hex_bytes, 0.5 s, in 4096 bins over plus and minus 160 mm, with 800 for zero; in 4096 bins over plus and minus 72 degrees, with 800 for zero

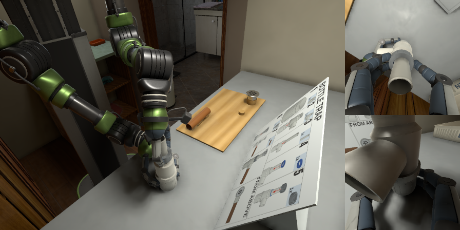R -70 518 390, 45 30 -84, -88 1 -47, 49, tips 0 -33 145, 12 33 146, -12 33 146. L -68 405 384, 0 100 1, -9 1 -100, 44, tips 0 29 145, 12 -31 147, -12 -31 146. Base. Camera 544, -6 59 81, 100 10 0

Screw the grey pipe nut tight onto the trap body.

800800800800800800B978008008008008008008008008007F28107FF8037FDEA1C59800800800800800800800800800800800800
